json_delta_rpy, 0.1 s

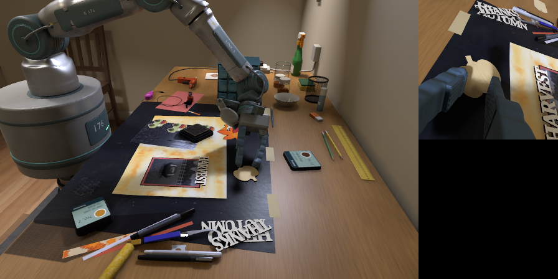R 680 -187 772, -6 -79 -61, -99 0 10, 29. Camera 673 -793 1196, -12 85 -51, 99 14 0

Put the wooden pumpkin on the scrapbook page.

{"arm": {"position": {"x": -0.2, "y": -11.3, "z": 0.1}}}
